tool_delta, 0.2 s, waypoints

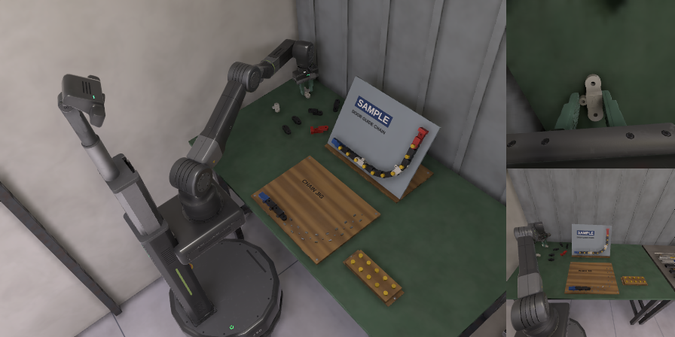R 44 1372 1612, -1 100 0, -92 0 -40, 31. Base. Camera 1393, -12 76 64, 99 15 0

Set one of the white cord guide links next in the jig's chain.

R500500487500500500491 B500500500
